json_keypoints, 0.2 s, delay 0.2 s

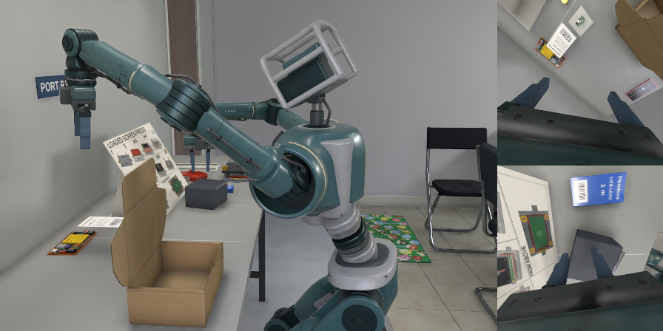R 496 -218 119, 1 0 -100, -89 -46 -1, 41. L 493 375 331, 12 -2 -99, -72 69 -10, 110. Base. Camera -230 1196 504, 35 -91 -23, -93 -35 -1
{"right": {"points": [494.8, -217.8, 238.7, 522.6, -203.7, 119.0, 468.8, -231.7, 118.5]}, "left": {"points": [477.6, 377.1, 450.5, 445.8, 419.5, 324.8, 539.3, 330.2, 338.2]}, "base": [0.0, 0.0, 0.000]}

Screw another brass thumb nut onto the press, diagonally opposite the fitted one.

{"right": {"points": [486.9, -126.3, 237.7, 499.1, -97.8, 117.8, 476.2, -154.0, 117.5]}, "left": {"points": [477.8, 377.2, 450.5, 446.0, 419.6, 324.7, 539.5, 330.2, 338.2]}, "base": [-0.1, 0.1, 0.000]}
